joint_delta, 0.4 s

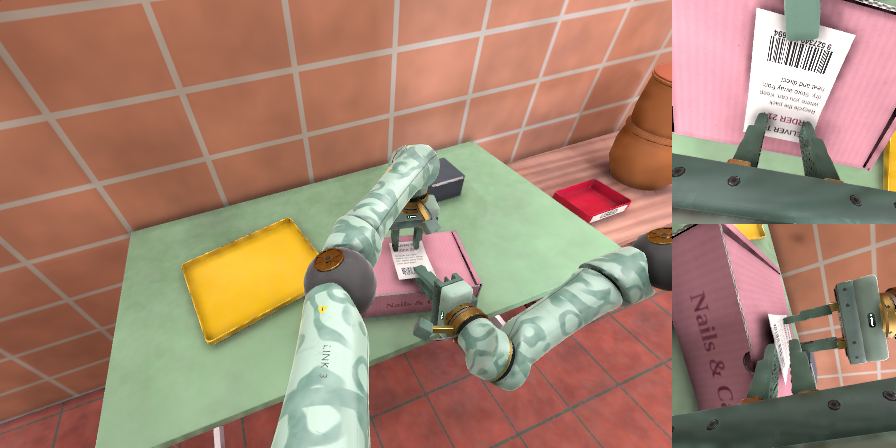R joints 84 17 -114 115 19 -110 57, 531 -1 879, 96 20 -20, 21 -2 98, 13. L joints 93 -7 -77 37 109 -111 -107, 626 -1 873, 0 -1 -100, 10 99 -1, 36. Torso joints 247. Base. Camera 149 198 1420, 73 -7 -68, -16 -98 -7

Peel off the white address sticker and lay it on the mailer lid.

R493500505509503486498500 L494497501488497508486501 B500500500
